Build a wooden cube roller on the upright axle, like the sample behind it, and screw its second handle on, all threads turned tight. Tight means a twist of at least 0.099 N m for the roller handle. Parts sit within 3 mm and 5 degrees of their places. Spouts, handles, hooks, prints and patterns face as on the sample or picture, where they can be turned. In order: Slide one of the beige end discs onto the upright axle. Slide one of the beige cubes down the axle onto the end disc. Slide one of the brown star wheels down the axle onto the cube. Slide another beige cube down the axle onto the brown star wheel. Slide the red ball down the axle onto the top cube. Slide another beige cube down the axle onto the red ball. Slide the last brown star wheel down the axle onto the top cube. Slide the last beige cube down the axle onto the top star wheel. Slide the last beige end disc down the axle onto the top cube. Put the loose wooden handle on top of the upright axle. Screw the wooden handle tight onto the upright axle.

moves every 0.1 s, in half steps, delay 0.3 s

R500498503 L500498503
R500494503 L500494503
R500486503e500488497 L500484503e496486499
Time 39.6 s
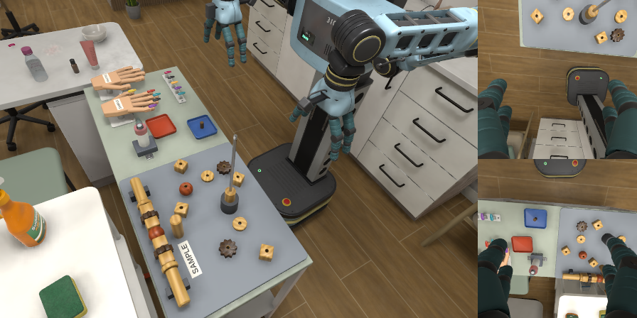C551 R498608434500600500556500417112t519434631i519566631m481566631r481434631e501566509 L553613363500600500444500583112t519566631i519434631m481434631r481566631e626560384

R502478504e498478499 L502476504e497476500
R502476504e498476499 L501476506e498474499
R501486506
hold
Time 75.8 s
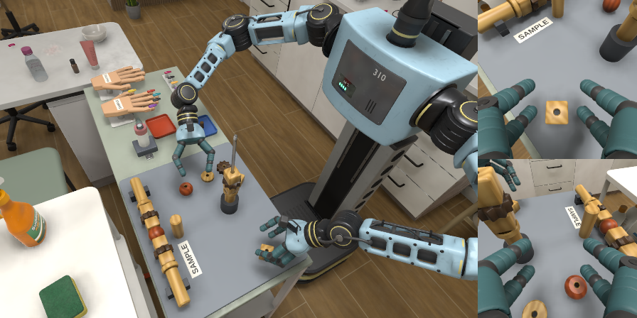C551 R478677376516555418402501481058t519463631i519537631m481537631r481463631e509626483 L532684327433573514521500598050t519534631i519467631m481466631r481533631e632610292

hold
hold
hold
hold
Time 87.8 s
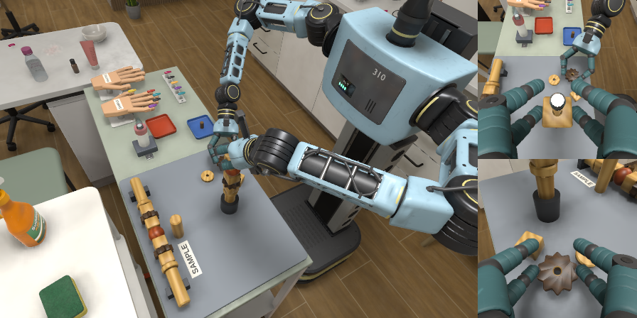C551 R502683399500557418400500499041t519471631i519528631m481531631r481469631e520613508 L506639367467573560588500548031t519524631i519476631m481476631r481523631e594592302

R506370467504488501500r500504499 L529500455m500498499r500502499
R509372462503490500500m500495499r500505499 L549504430502498501500m500496500r500504500e563510469
R511372459503494500500 L568514416502496501500m500495501r500506501e584512464
R514374456r500505499 L585536435503488502500m500494501r500506501
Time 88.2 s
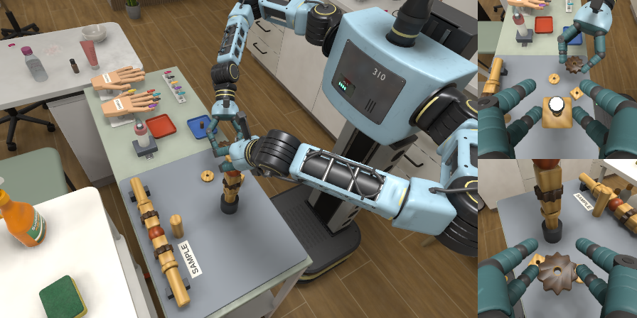C551 R502659395506560420400500492042t519470631i519529631m481531632r481469631e520607510 L508639362467573560587500548050t519533631i519467631m481474629r481526629e597592300

R518376454500504500500m500495499e477462470 L594558470505482503500m500495501r500505501
R519378452497510500500m500494499r500506499e477456467 L587580519508474503500
R520380453497516500500 L570586556508470506500m500498501
R522388454496520499500 L550584579508470506500
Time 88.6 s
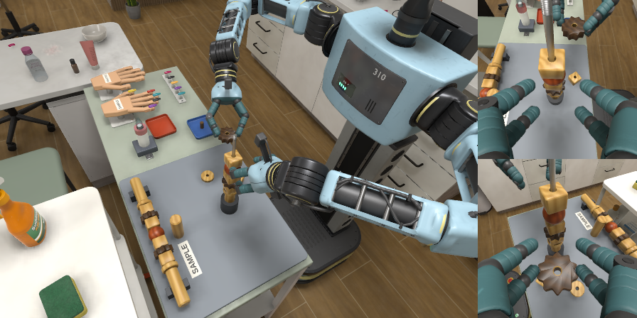C551 R503640388508561421400500491042t519470631i519529631m481531631r481469631e517602507 L520644352462572559584501554050t519533631i519467631m481469630r481531630e613595294

R521398456494524501500 L535578586508472506500
R519414462493524500500m500493499r500507499 L526574589508476506500
R516430470494520501500 L517572590508476506500
R515448479496516499500 L505570591507474507500
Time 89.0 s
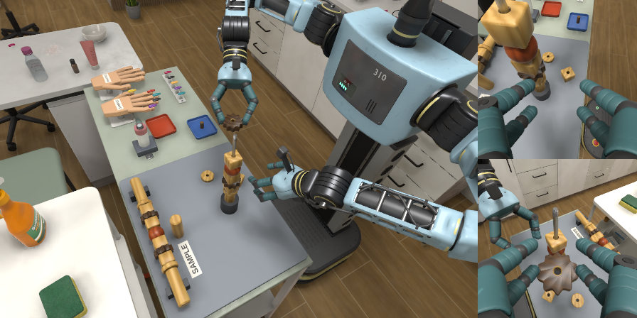C551 R507621380499560420400500501042t519470631i519529631m481531631r481469631e513594501 L529658362450568554573501568050t519533631i519467631m481467631r481533631e618597293

R511468488497510500500m500492499r500508499 L485572592508468510500
R506486495497506500500 L461574587506464512500
L435570576508462513500
R502500501 L414560560506466512500
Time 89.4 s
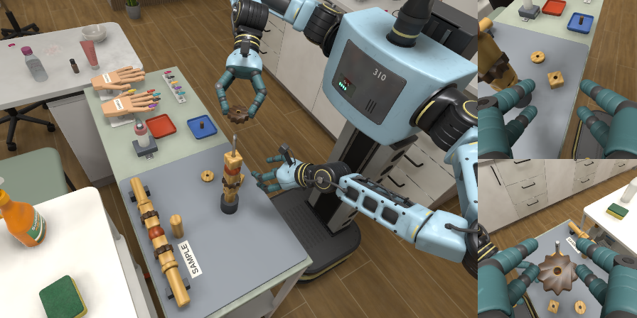C551 R509611376490558419401500512042t519470631i519529631m481531631r481469631e512589496 L531671378441564548563500578050t519533631i519467631m481467631r481533631e610612295

Rm500491498 L414542535504472508500
Rr500509498 L428526516503480507500e458544546
L454512502e474518526
hold
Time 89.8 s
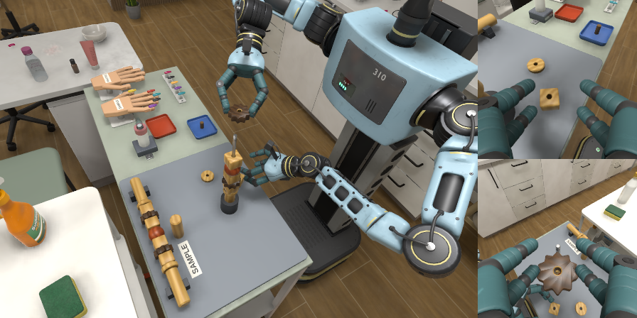C551 R508610376489557419401500513042t519470631i519529631m481530631r481469631e512589496 L517682389428558538546499589050t519533631i519467631m481467631r481533631e600634306

Rm500491498r500510498
hold
Rm500490498
hold
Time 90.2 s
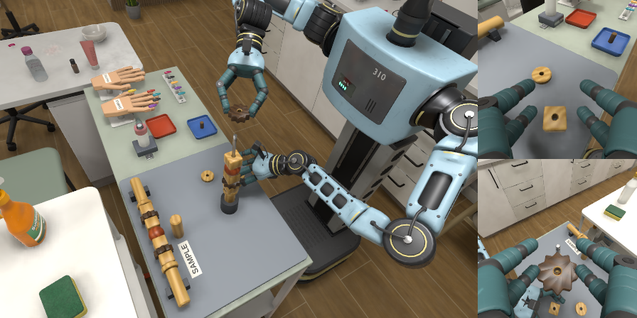C551 R509610376489557419401500513042t519470631i519529631m481530631r481470631e512589496 L512683390426557536543500590050t519533631i519467631m481467631r481533631e597636309

hold
R500500478r500511498 L502498497503498507500
R495500458m500489498 L503498495505498513500
R493502437501498498500 L503498495509498519500
R493504429e478480433 L506500495508500520500
R496512446e483488447 L505500496507500515500e535532505
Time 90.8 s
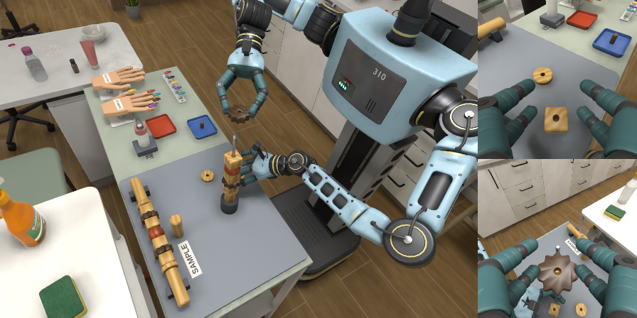C551 R508611372490557419401500513042t519470631i519529631m481530631r481470631e510588493 L512683389423553536542500591050t519533631i519467631m481467631r481533631e599638309

R499518470r500512498
R502526490m500488498
R501536498
R502562501
